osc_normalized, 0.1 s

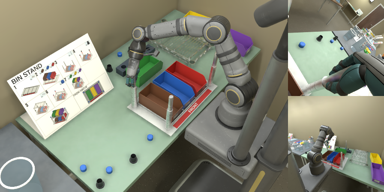R 460 194 168, 0 -1 -100, -27 96 -1, 12, tips 12 24 104, 18 49 106, 3 48 105. Base. Camera -201 884 1146, 44 -51 -74, -75 -66 1

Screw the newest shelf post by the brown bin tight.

[0.000, -0.001, -0.003, 0.001, -0.005, -0.311, 1.00, 0.000, 0.000, 0.000, 0.000, 0.000, 0.000, 0.000, 0.000, 0.000, 0.000, 0.000, 0.000]
